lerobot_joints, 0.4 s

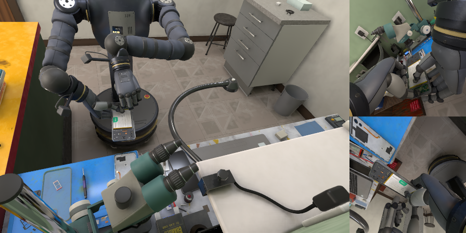R joints 55 19 -20 80 77 -102 132, 612 -80 891, 7 99 -14, -3 -14 -99, 1, tips 19 53 119, 21 68 128, 3 70 125, -9 72 116, -30 64 111. L joints 84 2 -74 83 32 -96 70, 623 -66 899, 21 8 -97, -98 -4 -21, 18, tips 24 -5 124, 19 -31 83, 6 -44 74, -10 -40 66, -21 -39 60. Torso joints 516. Camera 1109 -124 1427, -59 31 -74, 31 94 14
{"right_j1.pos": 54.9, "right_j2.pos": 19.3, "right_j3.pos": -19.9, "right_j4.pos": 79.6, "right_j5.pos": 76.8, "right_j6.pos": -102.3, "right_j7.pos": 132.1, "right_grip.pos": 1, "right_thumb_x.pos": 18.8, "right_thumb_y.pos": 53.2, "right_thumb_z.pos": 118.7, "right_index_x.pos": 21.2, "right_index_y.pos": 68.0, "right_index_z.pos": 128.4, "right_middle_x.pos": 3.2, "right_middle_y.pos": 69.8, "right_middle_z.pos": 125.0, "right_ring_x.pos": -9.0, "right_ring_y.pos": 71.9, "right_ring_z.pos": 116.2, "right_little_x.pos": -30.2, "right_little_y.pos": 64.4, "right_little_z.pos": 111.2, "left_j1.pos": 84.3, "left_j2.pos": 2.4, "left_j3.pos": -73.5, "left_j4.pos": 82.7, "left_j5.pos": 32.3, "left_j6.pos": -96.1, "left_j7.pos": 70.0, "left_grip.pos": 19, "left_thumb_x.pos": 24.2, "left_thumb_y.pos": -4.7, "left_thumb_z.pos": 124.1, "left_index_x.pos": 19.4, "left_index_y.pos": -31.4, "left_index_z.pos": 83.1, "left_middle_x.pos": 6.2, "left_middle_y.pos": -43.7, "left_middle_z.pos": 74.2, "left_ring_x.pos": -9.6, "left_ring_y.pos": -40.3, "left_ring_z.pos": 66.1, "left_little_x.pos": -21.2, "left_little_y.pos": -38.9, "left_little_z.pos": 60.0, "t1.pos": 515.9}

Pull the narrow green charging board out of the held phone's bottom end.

{"right_j1.pos": 55.0, "right_j2.pos": 19.3, "right_j3.pos": -19.9, "right_j4.pos": 79.9, "right_j5.pos": 77.3, "right_j6.pos": -102.8, "right_j7.pos": 132.6, "right_grip.pos": 0, "right_thumb_x.pos": 20.9, "right_thumb_y.pos": 71.2, "right_thumb_z.pos": 106.7, "right_index_x.pos": 19.6, "right_index_y.pos": 43.1, "right_index_z.pos": 120.4, "right_middle_x.pos": 4.2, "right_middle_y.pos": 60.8, "right_middle_z.pos": 121.0, "right_ring_x.pos": -8.0, "right_ring_y.pos": 75.4, "right_ring_z.pos": 116.3, "right_little_x.pos": -30.1, "right_little_y.pos": 64.4, "right_little_z.pos": 111.2, "left_j1.pos": 83.8, "left_j2.pos": 3.0, "left_j3.pos": -74.9, "left_j4.pos": 84.1, "left_j5.pos": 28.7, "left_j6.pos": -95.0, "left_j7.pos": 72.2, "left_grip.pos": 6, "left_thumb_x.pos": 25.5, "left_thumb_y.pos": -20.6, "left_thumb_z.pos": 124.2, "left_index_x.pos": 19.4, "left_index_y.pos": -31.4, "left_index_z.pos": 83.8, "left_middle_x.pos": 6.2, "left_middle_y.pos": -43.3, "left_middle_z.pos": 74.2, "left_ring_x.pos": -10.1, "left_ring_y.pos": -40.3, "left_ring_z.pos": 66.2, "left_little_x.pos": -20.6, "left_little_y.pos": -38.9, "left_little_z.pos": 60.0, "t1.pos": 516.0}
